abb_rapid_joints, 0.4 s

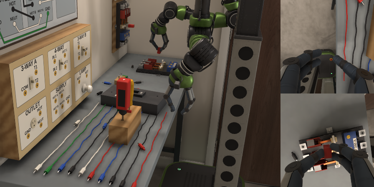R joints -10 -28 128 -21 -67 -164, 336 -232 977, -6 -18 -98, -99 13 4, 9, tips 0 -12 143, 12 14 146, -12 13 146. L joints 98 -14 114 40 -106 82, 109 511 952, 0 5 -100, 99 -13 -1, 25, tips 0 21 146, 12 -20 147, -12 -21 147. Torso joints 782. Base. Camera -35 1703 1492, 22 -90 -38, -97 -25 4
T_ROB_R: MoveAbsJ [-10.5,-27.6,128.1,-20.5,-67.1,-163.6], vmax, fine, tool0;
T_ROB_R: g_MoveTo 9.0;
T_ROB_R: Set_thumb [0.0,-12.5,143.5];
T_ROB_R: Set_index [11.5,14.1,146.0];
T_ROB_R: Set_middle [-11.5,13.1,146.4];
T_ROB_L: MoveAbsJ [98.1,-14.0,114.4,40.3,-105.7,82.5], vmax, fine, tool0;
T_ROB_L: g_MoveTo 24.9;
T_ROB_L: Set_thumb [0.0,21.4,145.5];
T_ROB_L: Set_index [11.5,-20.4,146.8];
T_ROB_L: Set_middle [-11.5,-20.8,146.8];
Set_torso [782.1];
Set_base [0.0,0.0,0.0];

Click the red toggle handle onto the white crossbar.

T_ROB_R: MoveAbsJ [-19.6,-31.8,126.8,-21.8,-62.8,-159.6], vmax, fine, tool0;
T_ROB_R: g_MoveTo 0.0;
T_ROB_R: Set_thumb [0.0,17.6,125.5];
T_ROB_R: Set_index [11.5,-13.8,131.0];
T_ROB_R: Set_middle [-11.5,-14.8,131.4];
T_ROB_L: g_MoveTo 25.3;
T_ROB_L: Set_thumb [0.0,22.2,145.5];
T_ROB_L: Set_index [11.5,-20.5,146.8];
T_ROB_L: Set_middle [-11.5,-20.9,146.7];
Set_base [-0.1,-0.1,0.0];
